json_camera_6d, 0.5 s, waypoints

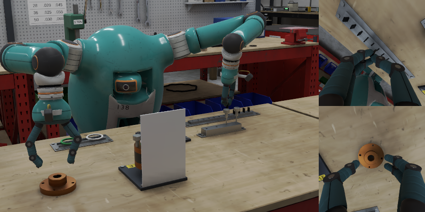R -254 128 1030, 4 99 11, -98 6 -19, 58, tips 0 -38 145, 12 37 146, -12 37 146. L 249 -16 1588, -2 86 51, -37 47 -80, 0, tips 0 5 144, 12 -5 146, -12 -2 145. Base. Camera 1320, -2 -97 -26
{"right": {"position": [-0.254, 0.128, 1.030], "rotation": [0.199, 0.102, -0.975, -0.979, 0.057, -0.194], "gripper": 0.058, "thumb": [0.000, -0.038, 0.145], "index": [0.012, 0.037, 0.146], "middle": [-0.012, 0.037, 0.146]}, "left": {"position": [0.249, -0.016, 1.588], "rotation": [0.927, 0.209, -0.310, -0.373, 0.466, -0.802], "gripper": 0.000, "thumb": [0.000, 0.005, 0.144], "index": [0.012, -0.005, 0.146], "middle": [-0.012, -0.002, 0.145]}, "base": [0.000, 0.000, 0.000]}

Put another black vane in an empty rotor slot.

{"right": {"position": [-0.254, 0.129, 1.030], "rotation": [0.199, 0.103, -0.975, -0.979, 0.058, -0.194], "gripper": 0.058, "thumb": [0.000, -0.038, 0.145], "index": [0.012, 0.036, 0.147], "middle": [-0.012, 0.037, 0.146]}, "left": {"position": [0.157, -0.044, 1.498], "rotation": [0.568, 0.305, -0.764, -0.805, 0.397, -0.440], "gripper": 0.000, "thumb": [0.000, -0.003, 0.139], "index": [0.012, 0.004, 0.142], "middle": [-0.012, 0.002, 0.142]}, "base": [0.000, 0.000, 0.000]}
